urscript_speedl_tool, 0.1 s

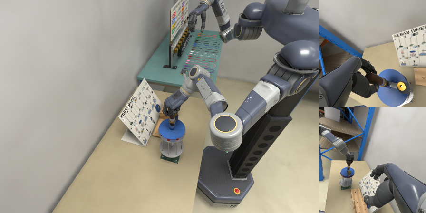R 201 381 994, -3 91 -42, -82 -26 -50, 56, tips 15 11 124, 24 82 125, 7 82 126, -10 40 66, -21 39 60. L 41 629 587, 0 100 0, 96 0 30, 23, tips 15 -27 124, 24 -66 125, 6 -65 124, -10 -40 63, -21 -39 56. Base. Camera 1753, -3 71 71, 100 4 0

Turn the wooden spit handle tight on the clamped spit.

speedl(in_tool([0.005, 0.002, 0.001, 0.00, 0.00, 0.00]), a=5) # right
rq_move(106) # right
set_thumb([0.000, 0.000, 0.000]) # right
set_index([0.000, 0.000, 0.000]) # right
set_middle([0.000, 0.000, 0.000]) # right
set_ring([0.000, 0.000, 0.000]) # right
set_little([0.000, 0.000, 0.000]) # right
speedl(in_tool([-0.009, 0.006, 0.002, -0.01, -0.03, 2.02]), a=5) # left
rq_move(232) # left
set_thumb([0.000, 0.000, 0.000]) # left
set_index([0.000, 0.000, 0.000]) # left
set_middle([0.000, 0.000, 0.000]) # left
set_ring([0.000, 0.000, 0.000]) # left
set_little([0.000, 0.000, 0.000]) # left
set_base([0.000, 0.000, 0.00])
